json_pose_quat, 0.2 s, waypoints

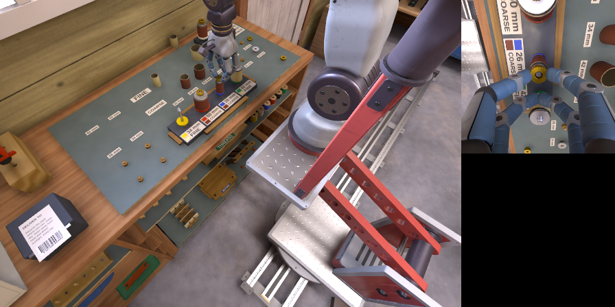R 643 23 934, -1 0 -100, 100 -1 -1, 16, tips 17 -15 147, 18 18 147, -18 5 142, -18 -5 142. Base. Camera 228 465 1444, 32 -38 -87, -75 -66 1
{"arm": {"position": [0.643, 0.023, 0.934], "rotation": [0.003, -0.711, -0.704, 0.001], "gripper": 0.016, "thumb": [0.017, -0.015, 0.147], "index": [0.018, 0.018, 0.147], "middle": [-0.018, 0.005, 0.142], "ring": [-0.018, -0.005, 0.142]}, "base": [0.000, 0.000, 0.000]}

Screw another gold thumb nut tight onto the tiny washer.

{"arm": {"position": [0.644, 0.023, 0.934], "rotation": [0.003, -0.686, -0.728, 0.001], "gripper": 0.001, "thumb": [0.018, 0.008, 0.135], "index": [0.018, -0.015, 0.129], "middle": [-0.018, -0.014, 0.131], "ring": [-0.018, 0.014, 0.131]}, "base": [0.000, 0.000, -0.001]}
